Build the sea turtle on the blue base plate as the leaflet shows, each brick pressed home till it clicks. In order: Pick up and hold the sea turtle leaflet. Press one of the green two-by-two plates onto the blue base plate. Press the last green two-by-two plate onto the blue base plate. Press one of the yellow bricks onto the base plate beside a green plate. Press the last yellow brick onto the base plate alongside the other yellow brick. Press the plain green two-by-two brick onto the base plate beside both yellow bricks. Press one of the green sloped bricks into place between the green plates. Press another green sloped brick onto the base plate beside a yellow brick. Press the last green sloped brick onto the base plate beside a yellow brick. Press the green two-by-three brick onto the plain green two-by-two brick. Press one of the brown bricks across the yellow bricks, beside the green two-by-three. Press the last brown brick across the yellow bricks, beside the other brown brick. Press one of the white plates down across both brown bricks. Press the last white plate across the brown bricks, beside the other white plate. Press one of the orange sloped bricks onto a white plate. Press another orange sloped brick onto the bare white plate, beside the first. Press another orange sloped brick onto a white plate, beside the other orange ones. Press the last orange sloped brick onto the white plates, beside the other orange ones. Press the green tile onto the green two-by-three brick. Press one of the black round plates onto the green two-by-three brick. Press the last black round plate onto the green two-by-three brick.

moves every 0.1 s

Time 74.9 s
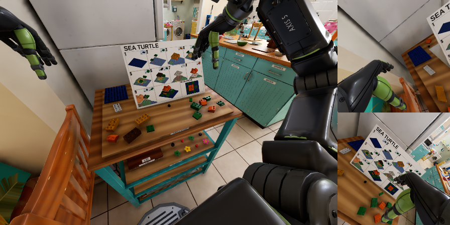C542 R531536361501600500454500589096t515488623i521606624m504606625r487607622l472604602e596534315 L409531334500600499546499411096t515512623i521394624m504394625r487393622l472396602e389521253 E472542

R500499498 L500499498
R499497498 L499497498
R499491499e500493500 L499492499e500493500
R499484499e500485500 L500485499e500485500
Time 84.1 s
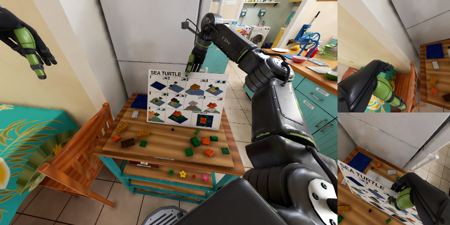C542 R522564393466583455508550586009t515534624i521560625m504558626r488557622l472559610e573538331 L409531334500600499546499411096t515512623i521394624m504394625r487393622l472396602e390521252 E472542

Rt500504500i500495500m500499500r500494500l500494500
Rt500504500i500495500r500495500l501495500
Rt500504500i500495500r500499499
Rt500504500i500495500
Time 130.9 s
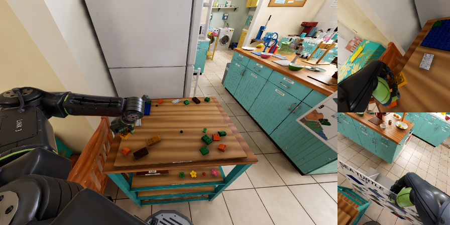C541 R658519284465591522593532517000t516540624i522553625m505554625r488552621l473550609e619518223 L445610339500600500592500462008t518470606i518437608m506456566r490458559l479459553e396550315 E524541

hold
hold
hold
B498498495
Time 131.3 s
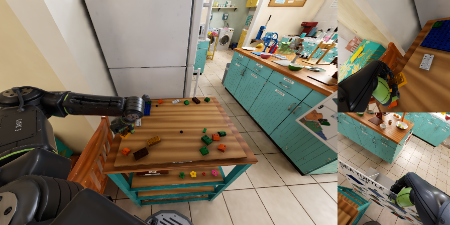C541 R658519284465591522593532517000t516540624i522553625m505554625r488552621l473550609e619518223 L446610340500600500592500462008t518470606i518437608m506456567r490458560l478460554e396549315 E524541

L499499499 B493492481
B487486463
B483482454
B484483458
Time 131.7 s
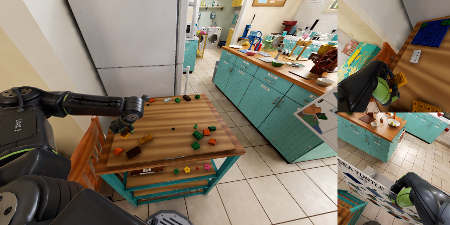C541 R658518283465591522593531517000t516540624i522553625m505554625r488552621l473550609e619518221 L446610339500600500592500462008t518470606i518437608m506456567r490458560l478460554e396549314 E524541

B490489472
hold
hold
hold
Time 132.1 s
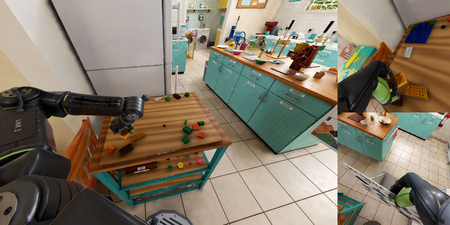C541 R657519284465591522593532517000t517540624i522554625m505554625r488551621l473550609e618518224 L445610340500600500592500462008t518470606i518437608m506456567r490458560l478460554e395550316 E523541

Rt501519492i498484493m500498499
hold
hold
hold
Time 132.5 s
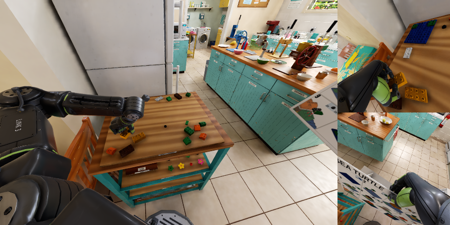C541 R658519283465591522593532517000t517540624i525552625m505553625r488552621l472551610e619518222 L445610339500600500592500462008t518470606i518437608m506456567r490458560l478460554e396549315 E524541

Ri494484492r500496498l502499499
Rl500499500
hold
L497499503
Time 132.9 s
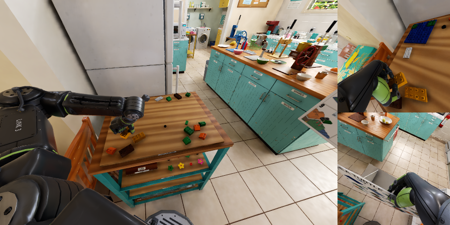C541 R658519284465591522593532517000t517538625i527550624m505553624r487551621l473550609e619518223 L446610340500600500592500462008t518470606i518437608m506456567r490458560l478460554e396549315 E524541

L493498511500498500500
Rl502499499 L487498523500494500500
L481498535500488500500
R499498499 L476498543501484500500
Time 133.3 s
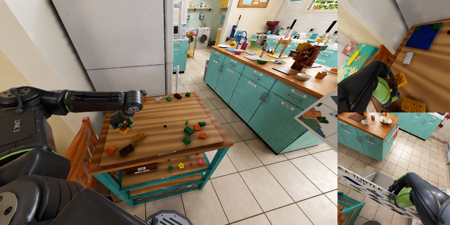C541 R658519284465591522593532517000t517538625i527550624m505552624r487551621l474550609e619518223 L441610349500600499596500471008t518470606i518437608m506456567r490458560l478460554e395550315 E524541

L474498547501484500500
L474498547500485500500
Rt499522491i492487494m500500501 L474497547501485500500t499498499i501504498e515496512
L474497547501485500500m500500499r500500499e518496514
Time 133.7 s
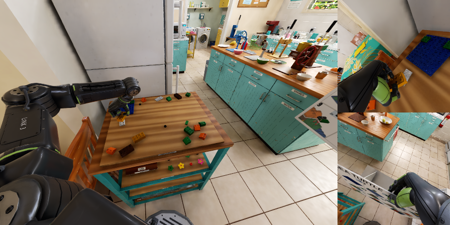C541 R658519283465591522593532517000t517538625i527550624m505553624r487551621l474550609e619518222 L431609367500600499600500491008t518470606i518437608m506456567r490458560l478460554e399549318 E524541

Rt501522491i496488495m500499500l501500500 L474497548501485500500i501505498m500499498l501500499e523497516
Rt505521491i503492497m500496497l499501500 L475498545501485500500t500497498m500500497r500499498l500499498
L478498540501485500500m500499497r500499498
Rt504520492i500488495m500497498 L481497535501487500500r500499498l500499498
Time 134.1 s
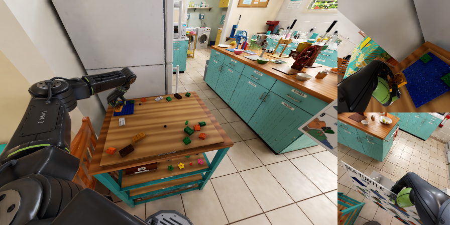C541 R658519283465591522593532517000t515540624i520554626m505553624r487550620l474550609e619518222 L419608389501600499599499517008t517470606i518437608m507456564r490458558l478459552e411549325 E524541

Ri500486494 L485498528501491500500
L489499520501495501500
L494499511
hold
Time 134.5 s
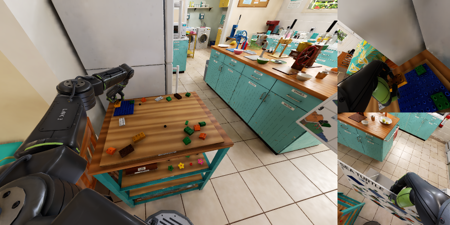C541 R658519283465591522593531517000t516539624i522553625m504553624r487550621l473551609e619518222 L415608398500600500597500526009t517470606i518437608m506455563r490457557l478458551e422551330 E524541

L499498499501500500500t499499499i501504498
Lt499500499i500503498m500501502r500501501l501501502
Lm500501503r500501502 B501501499
Lm500501503r500501503l501501503 B505509495
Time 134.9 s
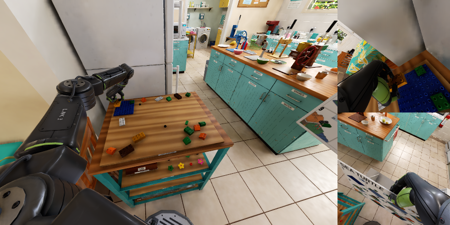C541 R658519283465591522593532517000t516539624i523552625m504552624r487550621l473551609e619518222 L414608399500600501597500526009t517470606i518437607m506456565r490458558l479459552e422551330 E524541

Lt500499499m500500502 B511520489
B514526485
B512522487
hold
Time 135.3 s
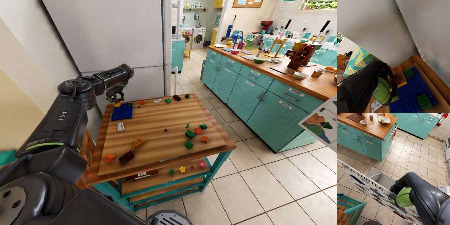C541 R657518284465591521593531517000t516539624i523553625m504552624r487550620l473551609e619518222 L415609399501600500597499526009t517471606i518437607m506456567r490458560l479460554e423551330 E524541

Rt502521491i497486493m500498499r501498499
hold
Ri498487494
Ri500489495m500498499
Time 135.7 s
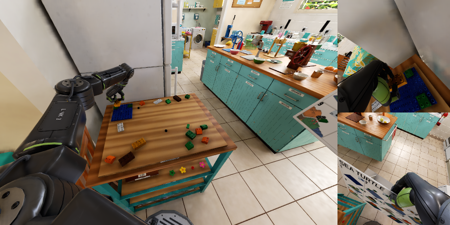C541 R658519282465591523593532517000t515540624i520553625m504553624r488551621l473551609e618519222 L415607399500600501597500526009t517471606i518437607m506456567r490458560l479460554e420551331 E524541

hold
hold
Ri499486495r500499500
hold
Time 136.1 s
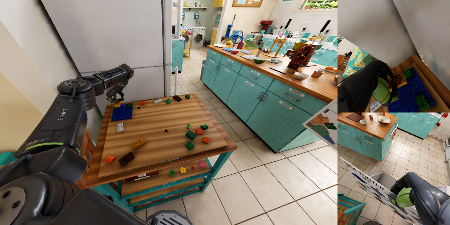C541 R658519283465591522593531517000t515540624i521553625m504553624r488550621l473551609e619518222 L415608399500600500597500526009t517471606i518437607m506456567r490458560l479460554e422551330 E524541

hold
L501503497
L501510497
L500516498
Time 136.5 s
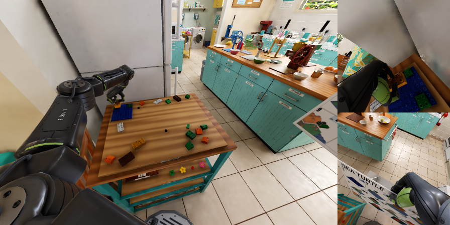C541 R658519283465591522593532517000t515540624i520553626m504553624r488551621l473551609e619518222 L415610398500600501597500526009t517471606i518437607m506456567r490458560l479460554e421552330 E524541

L499518499
L499514499
R499498499 L500508498
hold
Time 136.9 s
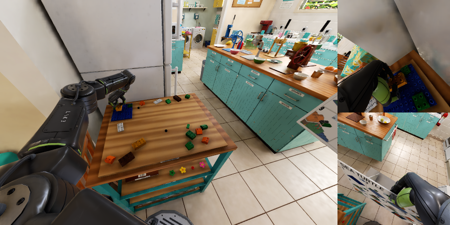C541 R658519283465591522593532517000t515540624i520553626m504553624r488551621l473551609e619518222 L415616398500600501597500526009t517471606i518437607m506456567r490458560l479460554e422555330 E524541

L499500499
hold
Rm500499500
hold
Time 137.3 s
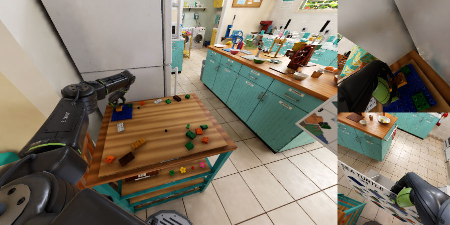C541 R658519283465591522593532517000t515540624i520553626m504553625r488551621l473551609e619518222 L415617398500600501597500526009t517471606i518437607m506456567r490458560l479460554e422555330 E524541

L498500502500499501500
L497500504499498502500
L498501502499499502500
L499502500
